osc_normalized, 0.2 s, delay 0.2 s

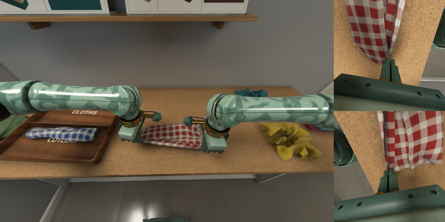R 393 -146 858, -1 2 -100, 100 -4 -1, 2. L 427 116 861, 0 0 -100, -99 17 1, 2. Base. Head 0 46. Camera 194 0 1267, 70 0 -72, 0 -100 0

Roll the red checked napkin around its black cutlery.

[-0.007, 0.003, -0.023, 0.000, 0.000, 0.000, 0.95, -0.006, 0.004, -0.050, 0.000, -0.001, 0.014, 0.95, 0.000, 0.000, 0.000, 0.000, 0.000]
